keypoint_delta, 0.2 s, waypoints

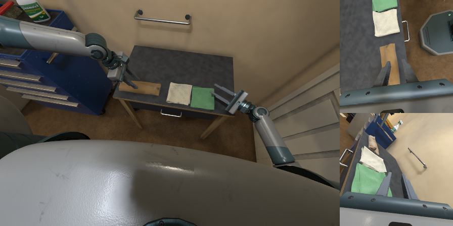R 258 605 428, -71 12 69, 47 -65 60, 34. L -186 559 436, 32 94 11, -15 17 -97, 39. Base. Camera 1472, 0 91 41, 100 0 0

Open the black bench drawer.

R532482506496530473476524478 L515511490502500495502502495
